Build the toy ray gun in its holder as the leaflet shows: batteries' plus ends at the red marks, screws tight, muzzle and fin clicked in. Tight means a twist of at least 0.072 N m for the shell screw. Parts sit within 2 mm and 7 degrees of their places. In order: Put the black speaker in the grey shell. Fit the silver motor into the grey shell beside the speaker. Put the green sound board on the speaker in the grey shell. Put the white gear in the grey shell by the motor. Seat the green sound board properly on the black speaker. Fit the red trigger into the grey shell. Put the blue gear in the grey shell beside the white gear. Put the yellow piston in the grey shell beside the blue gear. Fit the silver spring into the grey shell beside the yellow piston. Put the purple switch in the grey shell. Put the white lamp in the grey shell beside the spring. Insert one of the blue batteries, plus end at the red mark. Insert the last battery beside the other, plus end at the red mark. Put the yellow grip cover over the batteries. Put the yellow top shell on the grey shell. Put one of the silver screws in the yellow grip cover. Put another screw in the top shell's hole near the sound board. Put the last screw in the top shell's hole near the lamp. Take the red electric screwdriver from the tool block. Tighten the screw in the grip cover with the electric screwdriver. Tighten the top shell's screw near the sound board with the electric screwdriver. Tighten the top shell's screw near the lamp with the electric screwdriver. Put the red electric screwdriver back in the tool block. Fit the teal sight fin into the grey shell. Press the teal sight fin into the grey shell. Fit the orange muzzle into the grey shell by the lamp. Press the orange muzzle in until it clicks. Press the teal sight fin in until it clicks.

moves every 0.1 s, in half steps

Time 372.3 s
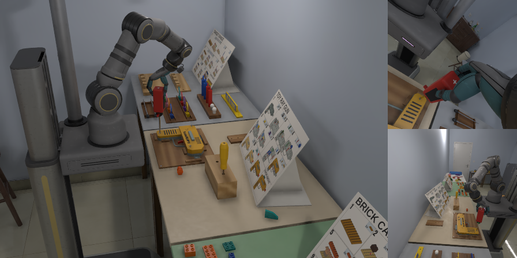C528 R460670654500600500400500493034t524513604i518561605m503558604e451588599

R502496499499472498500
Rt497537487
Rt495537487
Rt493537487
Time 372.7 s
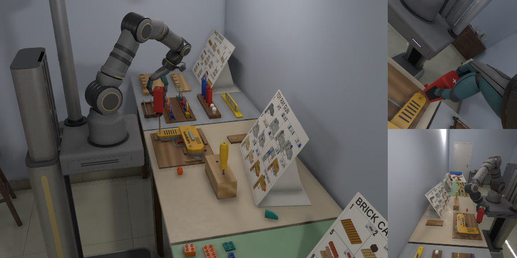C528 R460670654500600500402500481033t527514604i517562605m503557604e450588602

R501496497t492537487
hold
Rt492537487m501488495
R501496497500498500500
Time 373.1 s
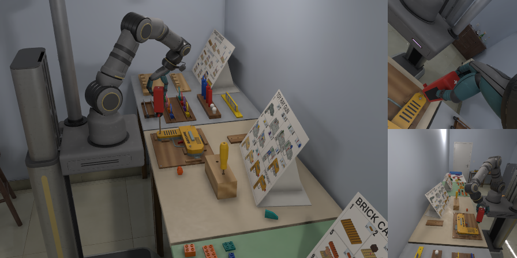C528 R460670654500600500402500481034t522514605i517562605m503559605e450588602

R501496497500492500500t493537487e494502509
R502496499501486502500e490504514
R502498499500480500500t495537486m501485494
R502496499500480500500e486504519
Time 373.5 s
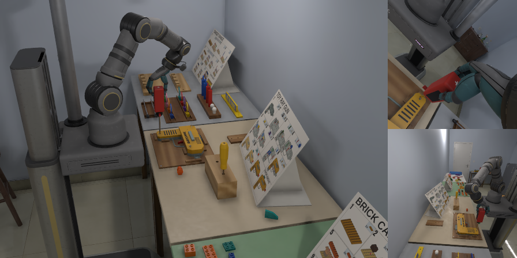C528 R461670654500600500403500475035t514513605i518562605m504561605e449589604

R501496497500486500500
hold
Ri499479493m500482493
hold
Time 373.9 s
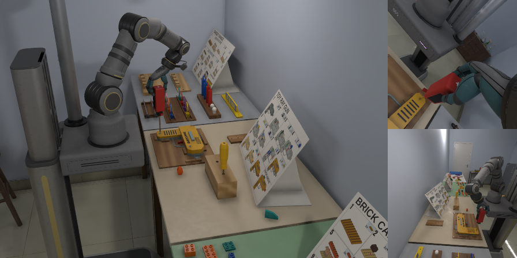C528 R460670654500600500405500469035t508513604i519560605m505562605e447589605

Rt507538487
hold
R502490499
R502474499e486492500
